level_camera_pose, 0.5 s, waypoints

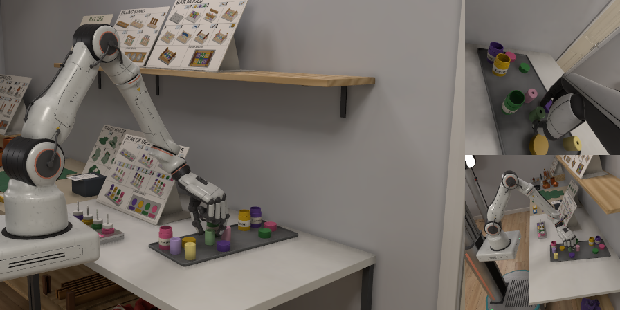R -67 574 1734, 3 100 -1, 97 -4 -26, 23, tips 21 36 176, 21 98 179, 9 62 105, -14 57 94, -30 55 84. Base. Camera 626, 0 19 98, 100 -1 0
R483644684503600499597496474023t500500500i500500500m500500500r500500500l500500500 B500500500

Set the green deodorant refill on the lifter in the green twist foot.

R483645684504600499597496474019t500504500i500493499
